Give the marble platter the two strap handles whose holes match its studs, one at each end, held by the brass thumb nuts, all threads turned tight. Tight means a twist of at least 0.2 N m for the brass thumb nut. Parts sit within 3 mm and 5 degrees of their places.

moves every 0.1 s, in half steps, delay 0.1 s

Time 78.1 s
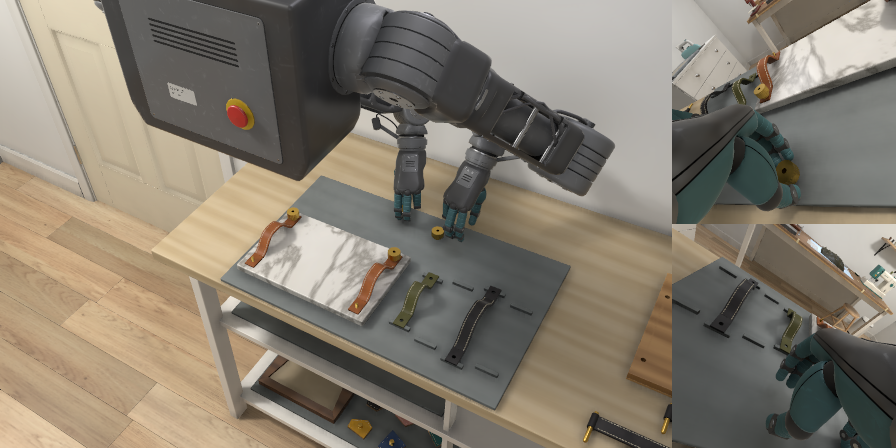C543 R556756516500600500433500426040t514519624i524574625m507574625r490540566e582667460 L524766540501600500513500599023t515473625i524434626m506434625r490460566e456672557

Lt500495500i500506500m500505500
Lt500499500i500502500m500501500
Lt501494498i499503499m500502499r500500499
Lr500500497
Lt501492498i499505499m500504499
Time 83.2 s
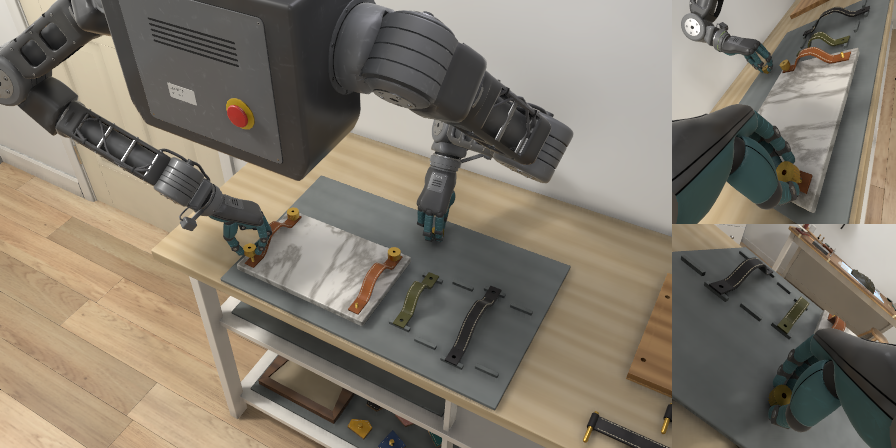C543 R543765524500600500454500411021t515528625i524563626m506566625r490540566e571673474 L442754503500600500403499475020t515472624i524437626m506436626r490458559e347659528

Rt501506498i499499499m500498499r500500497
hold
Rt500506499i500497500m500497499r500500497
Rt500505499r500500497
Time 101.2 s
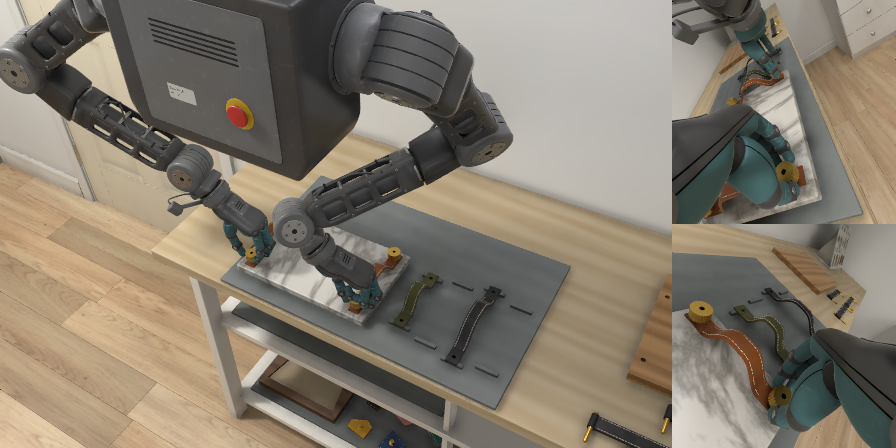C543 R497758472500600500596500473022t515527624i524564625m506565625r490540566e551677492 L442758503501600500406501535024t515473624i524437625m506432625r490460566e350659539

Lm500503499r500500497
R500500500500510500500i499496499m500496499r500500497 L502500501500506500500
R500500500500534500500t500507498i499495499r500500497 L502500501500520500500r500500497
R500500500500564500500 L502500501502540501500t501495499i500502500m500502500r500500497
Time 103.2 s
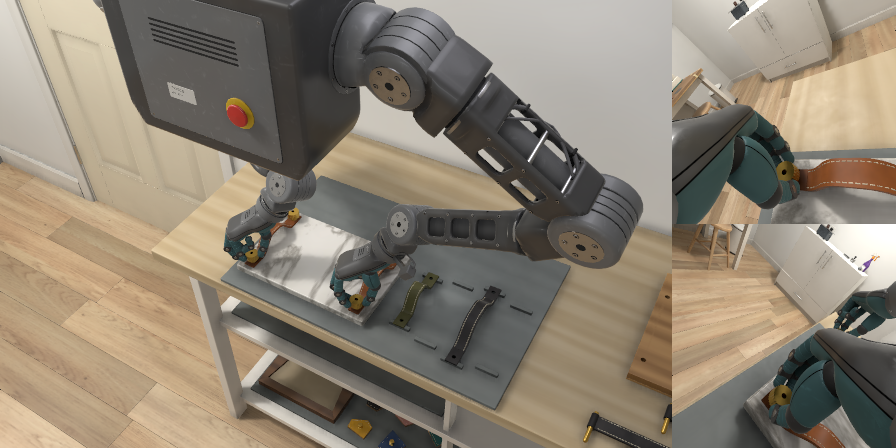C543 R499759471500600499406500534020t515529624i524563625m506565625r490543555e577662413 L443758504499600499598500480020t516470624i524437625m506435625r490457556e426678565

R500500500501516498500t500497500i499503500m500503500 L501500498500524500500t500503500i499497500m500497500
R500500500500476500500t500496500i499503500m500503500 L501500498500470500500t500504500i500496500m500496500
R500500504500440500500t500498500 L499500502500426500500
R501500503500418500500t500499500i500502500m500502500r500500501 L497500501500402500500t500503500i500499500m500499500r500500501
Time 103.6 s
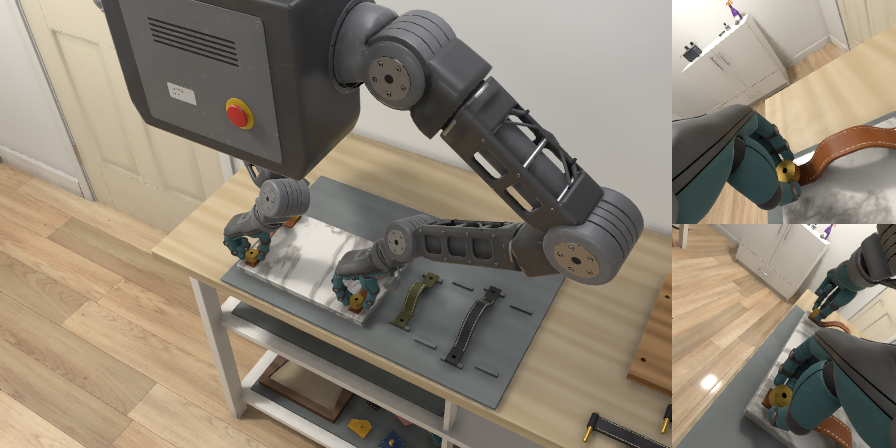C543 R499759471500600500407500537027t515526624i523567625m506568626r490543555e579662416 L443758503500600500597500475027t516474624i524433625m506431625r490457556e424679565

R500502500500400500500r500499502 L497500501498388499500r500501504
R498500499499386502500 L499500502498380499500t499501500i500499500r500502506
R497500501499376502500r500499502 L499500502499376497500r500502507
R497498501499374502500t500499500i500501500r500499505 L497500501501374498500r500501505
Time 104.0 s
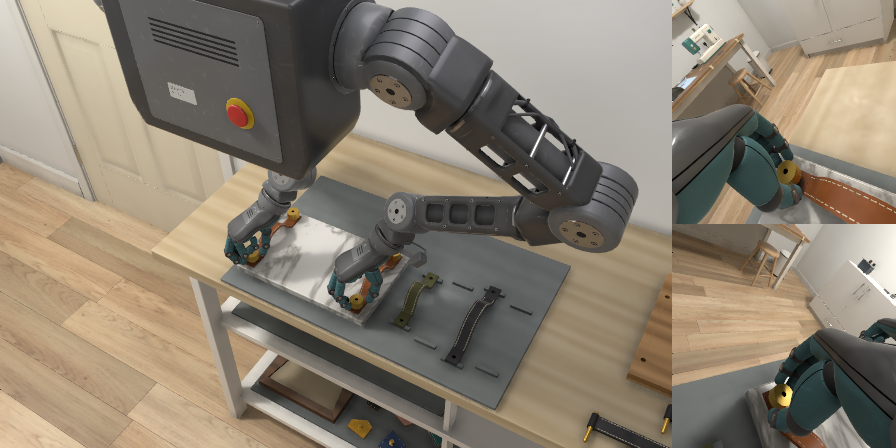C543 R499759472500600501406500466029t515525624i523568625m506570626r490542557e581669437 L443758503499600499585501553030t516476624i524432625m506431625r490459561e401676567

R498500499498374499500r500499506 L498500499499374497500r500501504
R498500499498374499500r500499505 L498500499499376497500
R497500501498374499500r500499504 L498500499499376497500
R499500502499374497500 L498500499499374497500
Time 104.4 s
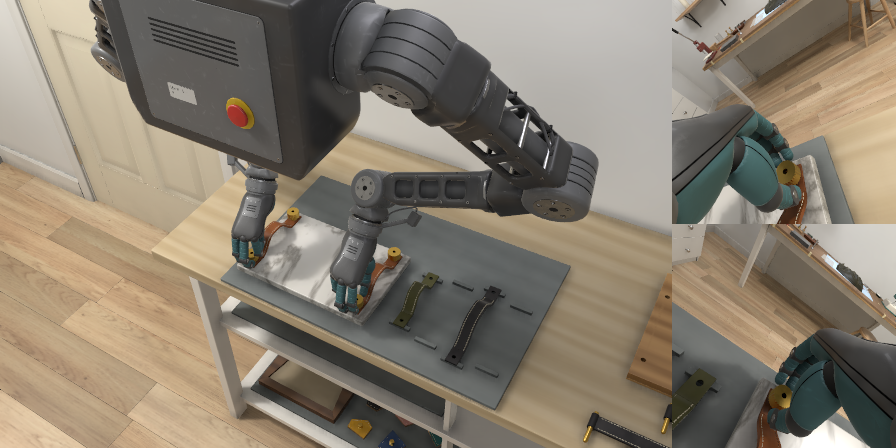C543 R498758472499600501466500406030t515525624i523569625m506570626r490540564e573676461 L442758503500600500512500599030t515476624i524431625m506431625r490460566e377668563

R500500500499376497500 L499500497499380497500
R498500499500378500500 L499498497500392496500
R498500499500382500500 L500498496500406496500
R498500499501388498500 L501498494499418497500
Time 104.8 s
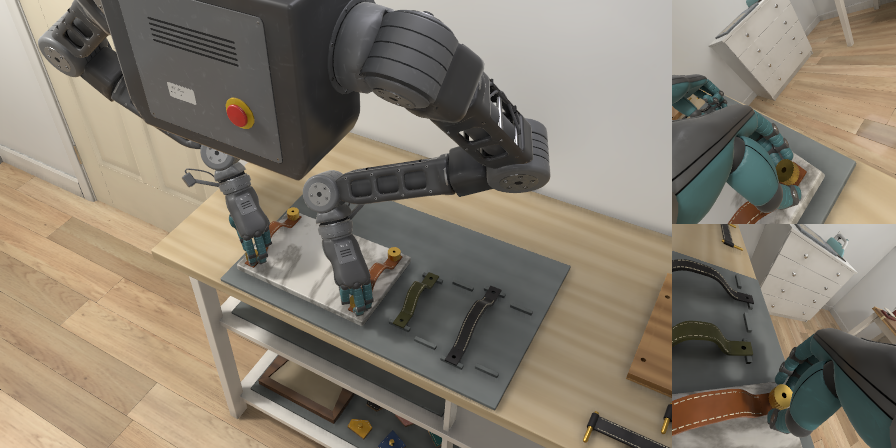C543 R497758472499600500550501414030t515525624i523569625m506570626r490540566e561678480 L442758504500600500436500577030t515476624i524431625m506431625r490460566e359661554

R500500500499396497500t500503501i500495500m500494500 L501500494499430497500t500495500i500505500m500505500e453492433
R500498500499414497500 L503498495499446497500
R500498500500438500500t500504500i500495500m500494500 L502498496501462498500t500495500i500505500m500505500
R500500500500468500500t500505500i500495500m500499500 L501500498501480498500t500496500i500505500m500500499
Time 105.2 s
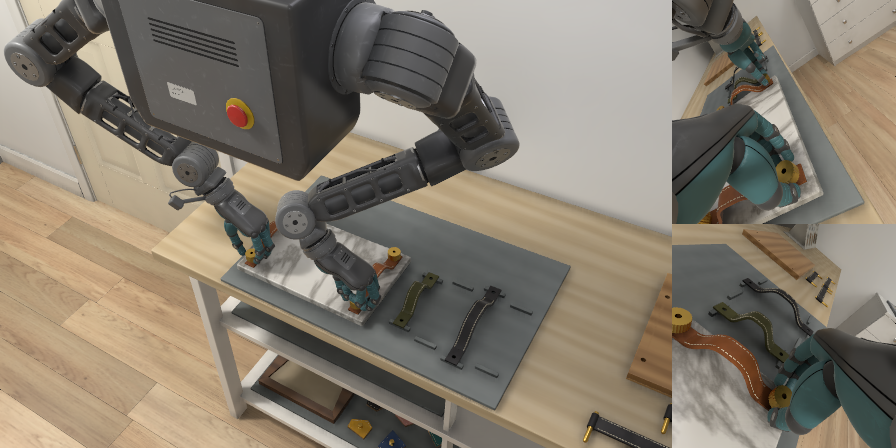C543 R497758472500600500594500465023t515527625i524565625m506565626r490540566e552676492 L443758503500600499408501540023t515472624i524435625m506434626r490460566e352659541

Rt500501500i500499500m500498499 Lt500497499i500501499m500502499
Rt500505498i500498499m500497498 L499500502t501493498i499502499m500505498r500499498
R500500500t501509497i499496498m500494497r500501498 Lt501492498i499503499r500500497
R500500500500508500500t501512497i499495499m500493498r500500497 L500500500500504500500t501493498r500500497
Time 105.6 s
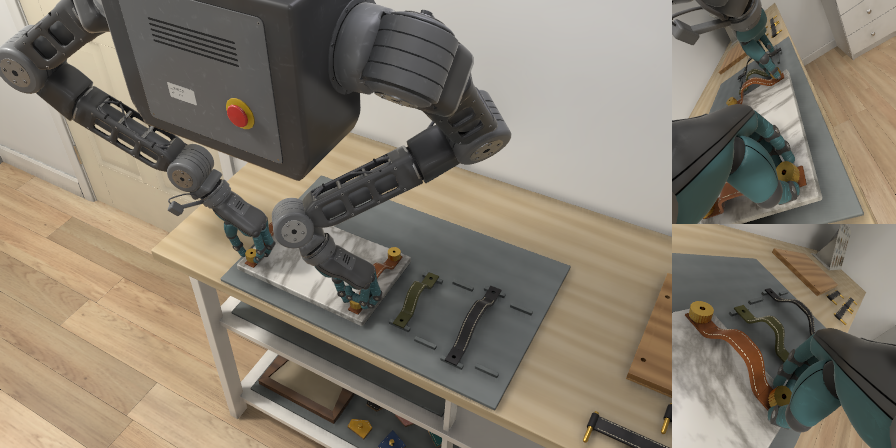C543 R497758472500600500596500473021t515528624i524564625m506564625r490540566e551676492 L442758503501600500406501535020t515471624i524436625m506435625r490460565e351659539

R500500500500530500500i499495499r500500497 L500500500500518500500r500500497
R500498500500556500500r500500497 L500500500502534501500r500500497
R500500500500584500500r500500497 L499500502502552501500r500500497e533504559
R500500500500602500500r500500497 L499500502499568502500e540508559
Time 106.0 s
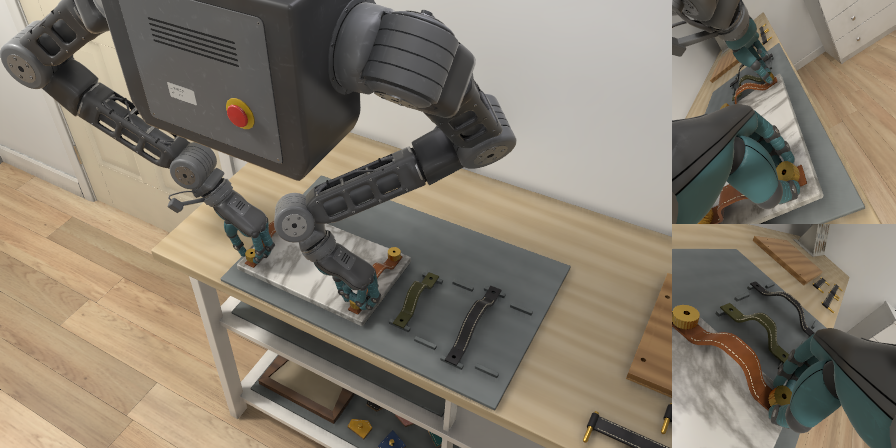C543 R497758472500600500586500448020t515529624i524563625m507564626r490540561e556678486 L442758503501600501413500550020t516471624i523436625m506435625r490460561e355660548

R500500500500612500500 L500500500499582502500t499493499i500504499r500499497
R500500500500612500500r500501497 L500500500499592502500t498491498i499505499m500505499
R501500498502616501500 L502500501499604502500t499490497i499505498m500506498
R501500498502620501500 L502500501499616502500r500499499
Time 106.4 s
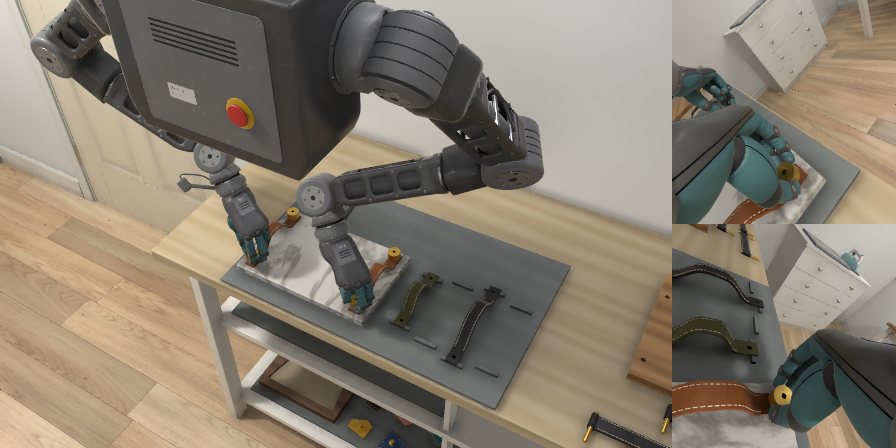C543 R498758472500600500523500403020t515529624i524564626m507565626r490541558e568678469 L442758503501600500456500590019t516471624i523437625m506436625r490459557e368664560

R501500498500622500500m499493497r500501499 L502500501499624502500
R500500500500622500500 L503500499502628501500t499490497r500499499
R500500500500622500500 L503500499501628503500
R500500500502622501500r500501499 L503500499501628503500
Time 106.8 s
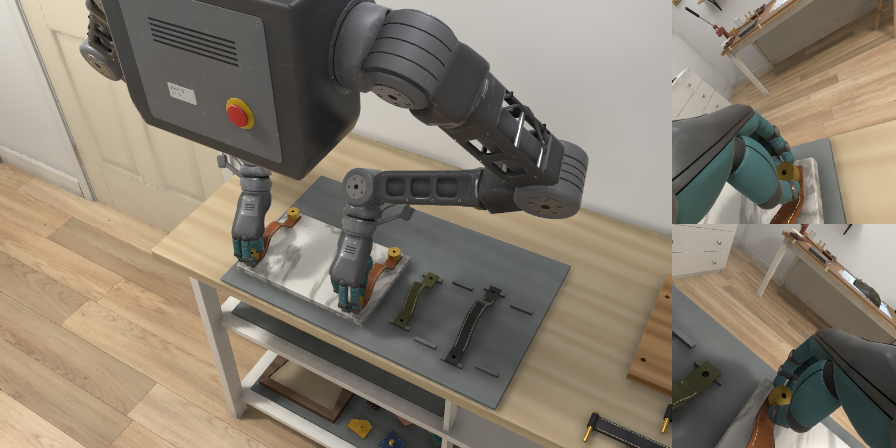C543 R498759472501600500440500420020t516529624i524564626m506564626r490542557e578673446 L442759503501600500541500591019t516471624i523437625m506436625r490458556e390673566

R500500500502624501500 L504498497501626503500
R500500500502624501500 L504498497502626501500e633522503
R500500500502616501500 L504500497502624501500
R500500500502604501500t500509497m500494498 L504500497502620501500t497489497i500504499m500504498r500499500
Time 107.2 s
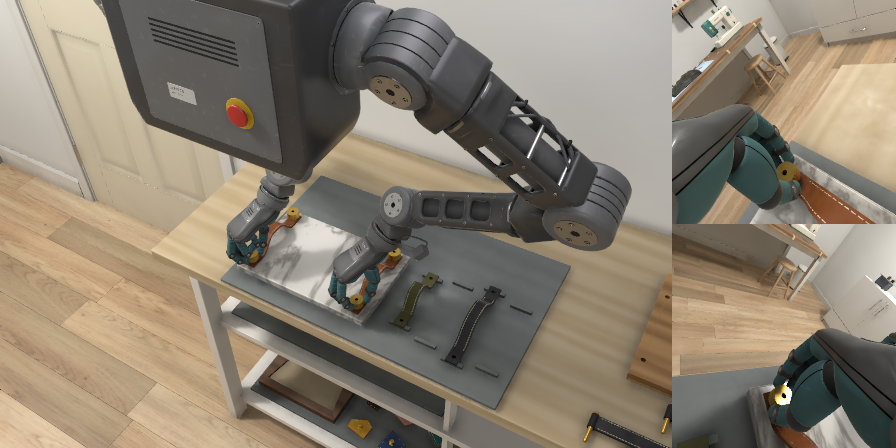C543 R499759471500600499400500495019t516529624i524564626m506564626r490543556e580664423 L442759504500600499597500525019t517471624i523437625m506436625r490458556e415678567

R500500500502586501500t500504499i500497499m500497499 L502500496502604501500t499495499i500502500m500502500
R499498502500564500500t500499500i499500500m500499500 L502500496502584501500t500501500i499500500m500499500r500501500
R499500502501528498500t500497500i500502500m500502500 L502498496502538501500t500503500i500498500m500498500r500501500
R499500502503488499500t500496500i500504500m500504500 L502500496500484500500t500503500i500497500m500497500
